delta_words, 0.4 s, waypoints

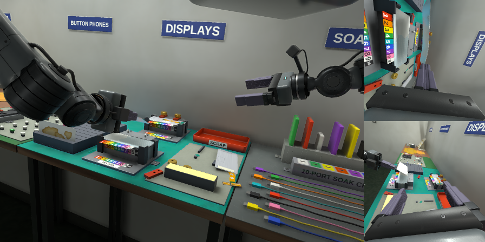R 189 65 650, -80 26 54, 43 -38 82, 94. L -127 163 628, 37 28 89, 11 -96 26, 0. Base. Camera 316, 3 25 97, 99 -10 0

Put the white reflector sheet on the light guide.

R right 0 L right 23 down 41 near 13 tipaway 9 tipright 4 open 1 B500500500
